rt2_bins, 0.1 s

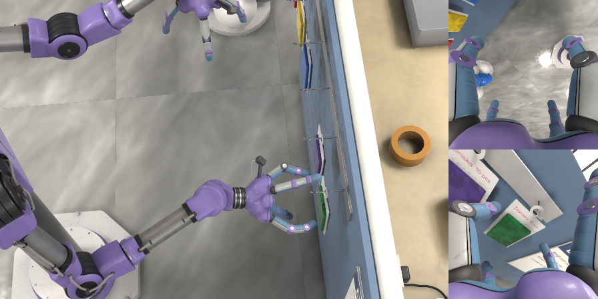R 724 -498 90, 86 -45 -24, -47 -88 0, 127, tips 0 -73 179, 144 0 160, 0 73 179, -144 0 160. L 736 48 264, 0 0 -100, -41 -91 0, 195, tips 0 110 179, 110 0 179, 0 -110 179, -110 0 179. Camera 258 -1034 1897, 18 39 -90, 85 -52 -6

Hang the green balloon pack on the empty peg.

0 116 135 131 131 133 128 90 128 128 128 128 128 128 128 128 128 128 128 128 128 128 128 128 128 128 0 128 128 128 128 128 128 128 128 128 128 128 128
